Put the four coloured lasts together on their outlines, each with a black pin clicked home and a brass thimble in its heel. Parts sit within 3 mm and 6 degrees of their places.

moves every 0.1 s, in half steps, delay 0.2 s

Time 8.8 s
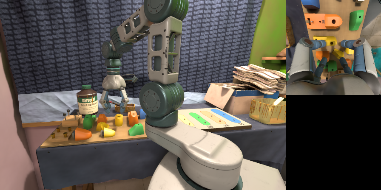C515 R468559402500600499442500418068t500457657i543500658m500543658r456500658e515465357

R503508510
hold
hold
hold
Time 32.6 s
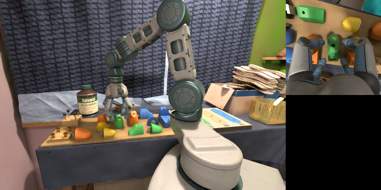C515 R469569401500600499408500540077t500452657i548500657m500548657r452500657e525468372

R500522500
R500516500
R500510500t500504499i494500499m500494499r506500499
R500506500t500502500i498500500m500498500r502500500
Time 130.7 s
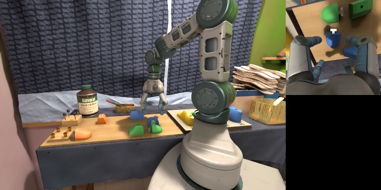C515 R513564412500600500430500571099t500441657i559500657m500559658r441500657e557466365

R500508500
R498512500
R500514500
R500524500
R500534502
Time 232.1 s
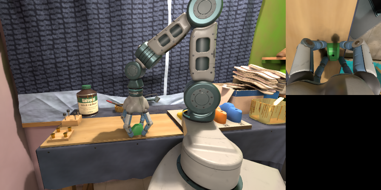C515 R493577382500600500451500413053t500463657i536500657m500534656r465500656e546466365

Ri480500492
hold
Rt500512496
hold
R502496500500502500500
R506486501500504500500
R515468506500508500500
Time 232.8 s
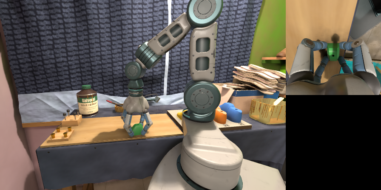C515 R493576382500600500450500413053t500463656i536500657m500534656r465500656e547466365

R525444511500514500500
R538428516500522500500
R550422519500530500500
R559428524500536500500
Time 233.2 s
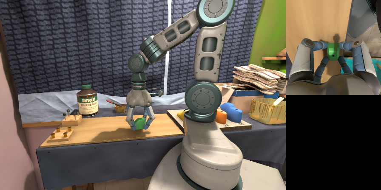C515 R498566384500600500442500419053t500463656i536500657m500534656r465500656e557466362

R565442525500538498500
R565460525500538498500e549500471
R565478525500538498500
R567490525500538500500
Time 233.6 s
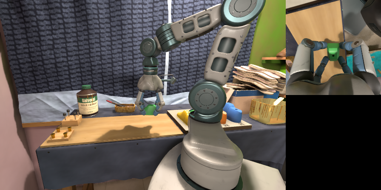C515 R511554389500600501422500437053t500463656i536500657m500534656r465500656e571467355

R565498525500538500500
R565500525500538500500
R565500525500538500500
R565500525500536500500
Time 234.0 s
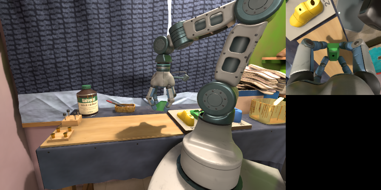C515 R527552395499600501407499464053t500463656i536500657m500534656r465500656e577467348

R565500525500536498500
R565498525500538498500
R563498526500538500500
R565500525502538500500
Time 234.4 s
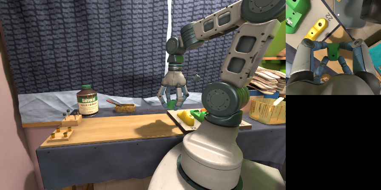C515 R539552400499600500401499487053t500463656i536500657m500534656r465500656e578467342

R565500525502538500500
R565500525500538500500
R565500525500538500500
R565500525502538498500
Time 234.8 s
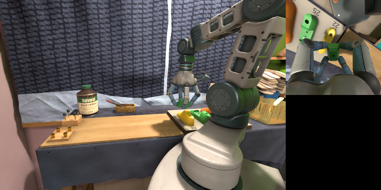C515 R554552405499600500402499518053t500463656i536500657m500534656r465500656e578467340

R565498525502536498500
R563502526500536500500e503496514
R559506524500534500500
R552514521502530500500
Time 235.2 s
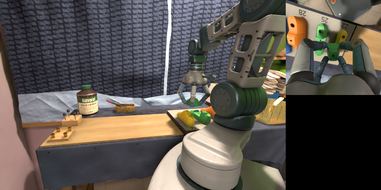C515 R568553411499600501410499544053t500463656i536500657m500534656r465500656e577466342

R540522516502524500500
R530528513500518500500
R519524508500512500500
R511514505
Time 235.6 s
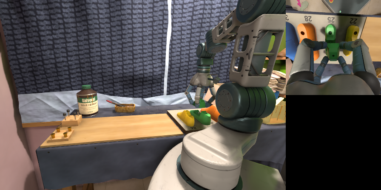C515 R575557414499600501418498557053t500463656i536500657m500534656r465500656e577466346

R504504502502502498500
hold
hold
R500500498
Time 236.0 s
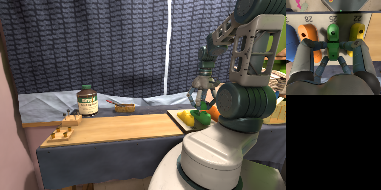C515 R577559415500600502419499559053t500463656i536500657m500534656r465500656e577465347

hold
R500504498
R500508496
R501510494500500502500
R501508492
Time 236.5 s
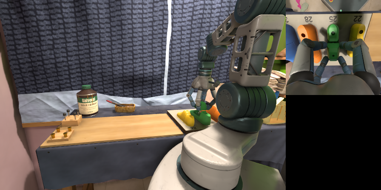C515 R577560414499600502419499559053t500463656i536500657m500534656r465500656e577465347

R501508492
R499508494
R502510498
R502512498
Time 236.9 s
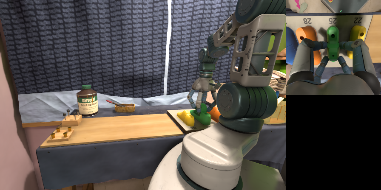C515 R577561413499600502419498559052t500463656i536500657m500534656r465500656e578465346

R500512498
R500512498
R500512498
R500512498
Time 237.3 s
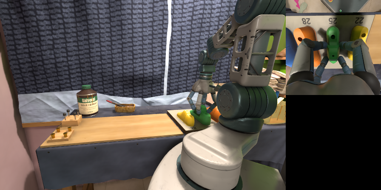C515 R577564413499600502419498559052t500463656i536500657m500534656r465500656e578466347

R500512500
R500512500
R500512500
R500514500
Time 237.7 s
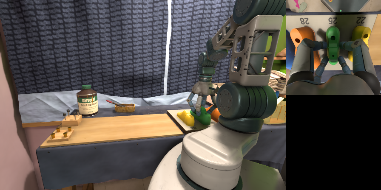C515 R577566413499600502419498559052t500463656i536500657m500534656r465500656e578466349

R500514500t500509497i483499493m500485494r516499494
R500508500t500504499i493500498m500494498r507500498
R500502500t500499500i501500500m500501500r499500500
Rt500497500i503500500m500503500r497500500
R500502500t500497500i503500500m500503500r496500500
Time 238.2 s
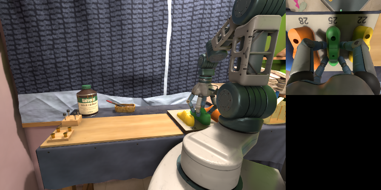C515 R577567413499600502419498559057t500461656i538500657m500536656r463500656e577466350

Rr497500500
Rm500502500
Rt500499500i501500500
R500496500
R500484500
R500466500t500507501i492500501m500493501r507500501
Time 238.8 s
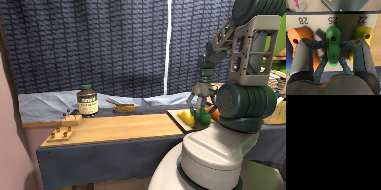C515 R577568413499600502419498559061t500459656i540500657m500538656r461500656e577466350

R498446500t500510501i490500501m500491501r510500501
R490436503t500510501i489500501m500490501r510500501
R473440507t500511500i488500500m500489500r511500500
R451456511t500502499i497500499m500498499r503500499
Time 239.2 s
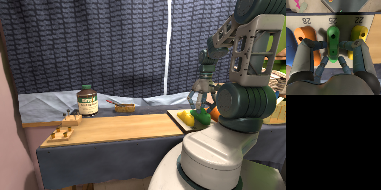C515 R576557413499600502419498559045t500467657i532500658m500531657r469500657e577466345

R427474516t500507497i489500495m500489496r511500496
R408488520t500504500i496500500m500496500r504500500
R394496521t500502501i497500501m500498501
R387500518500498500500t500501502m500500502e478498542
